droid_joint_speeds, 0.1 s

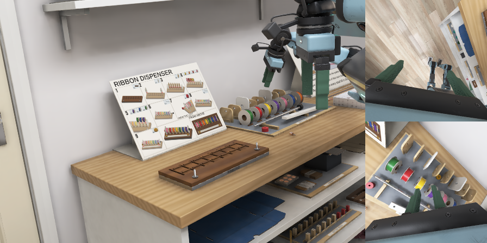R joints 143 103 -85 106 -103 98 -9, 375 -651 160, 28 -26 -92, 9 -95 29, 28. L joints 18 132 48 108 137 -97 45, 393 284 319, 0 0 -100, 0 -100 0, 110. Torso joints 306. Base. Camera 581 1113 523, 8 -96 -28, -99 -6 -8

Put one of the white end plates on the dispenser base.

[-0.15, 0.11, -0.08, -0.60, -0.13, -0.56, 0.58, 0.75, 0.00, 0.00, 0.00, 0.00, 0.00, 0.00, 0.00, 0.00, 0.000, 0.000, 0.000, 0.00]
